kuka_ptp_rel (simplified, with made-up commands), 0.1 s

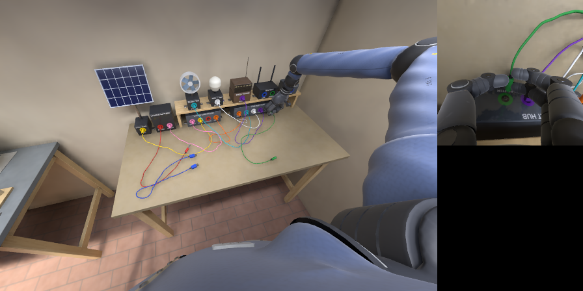R joints 102 56 -124 74 -58 17 14, 871 -615 894, 15 14 -98, -13 98 12, 3, tips 0 -14 159, 15 11 159, -15 12 161. Torso joints 733. Base. Head -15 49. Camera 132 -29 1546, 63 -16 -76, -26 -97 0

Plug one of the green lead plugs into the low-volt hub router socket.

PTP_REL {A1 -0.11, A2 -0.75, A3 -0.08, A4 -0.85, A5 -0.66, A6 0.32, A7 0.36}
GRIP(0.0)
SET_base({forward 0.1, left 0.0, turn_left 0.05})
